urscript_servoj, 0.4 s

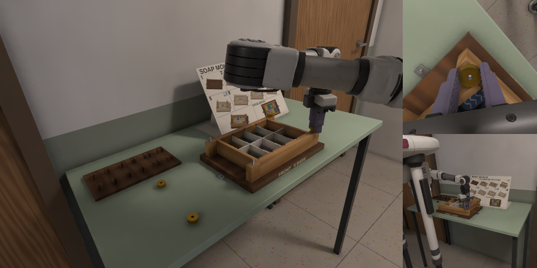R joints -46 99 91 139 85 82 31, 534 -125 85, 0 0 -100, -84 54 0, 27. Torso joints 638. Base. Camera 168 612 445, 73 -53 -44, -61 -79 -7
servoj([-0.8115, 1.7225, 1.5963, 2.4196, 1.4857, 1.4366, 0.5407])
rq_move(193)
set_torso([0.638])
set_base([0.000, 0.000, 0.0000])

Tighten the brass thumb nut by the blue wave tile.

servoj([-0.8175, 1.7042, 1.5895, 2.4205, 1.4944, 1.4489, 1.0811])
rq_move(225)
set_base([0.000, 0.000, 0.0002])
